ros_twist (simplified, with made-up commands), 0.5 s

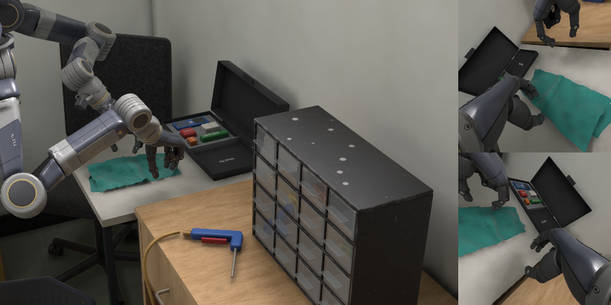R 459 -197 63, 0 0 -100, 70 72 0, 40, tips 15 20 124, 24 74 126, 6 75 125, -10 40 66, -21 39 59. L 376 -24 43, 0 0 -100, -98 21 0, 40, tips 15 -20 124, 24 -74 125, 7 -74 125, -10 -40 66, -21 -39 60. Base. Camera 314 -1838 996, 17 86 -48, 98 -19 0

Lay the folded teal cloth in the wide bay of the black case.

right_twist: {linear: {x: -0.031, y: -0.033, z: -0.019}, angular: {x: 0.00, y: -0.01, z: -0.47}}
right_gripper: {position: 0.040}
right_thumb: {thumb_x: 0.000, thumb_y: 0.000, thumb_z: 0.000}
right_index: {index_x: 0.000, index_y: 0.000, index_z: 0.000}
right_middle: {middle_x: 0.000, middle_y: 0.000, middle_z: 0.000}
right_ring: {ring_x: 0.000, ring_y: 0.000, ring_z: 0.000}
right_little: {little_x: 0.000, little_y: 0.000, little_z: 0.000}
left_twist: {linear: {x: 0.034, y: 0.000, z: -0.077}, angular: {x: 0.00, y: 0.01, z: 0.32}}
left_gripper: {position: 0.039}
left_thumb: {thumb_x: 0.000, thumb_y: 0.000, thumb_z: 0.000}
left_index: {index_x: 0.000, index_y: 0.000, index_z: 0.000}
left_middle: {middle_x: 0.000, middle_y: 0.000, middle_z: 0.000}
left_ring: {ring_x: 0.000, ring_y: 0.000, ring_z: 0.000}
left_little: {little_x: 0.000, little_y: 0.000, little_z: 0.000}
cmd_vel: {linear: {x: 0.000, y: 0.000}, angular: {z: 0.000}}
